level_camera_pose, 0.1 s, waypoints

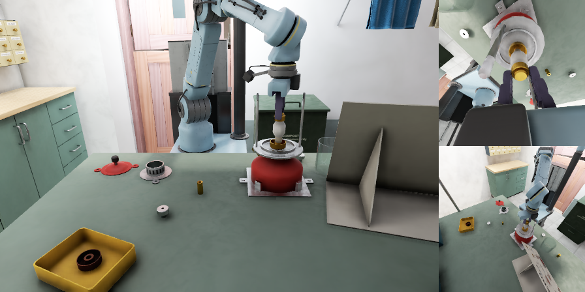R 153 203 710, 0 100 -1, -34 0 -94, 27. Base. Camera 405, -1 39 92, 100 3 0
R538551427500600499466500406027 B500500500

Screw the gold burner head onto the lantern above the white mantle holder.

R540551426501600499416500446017
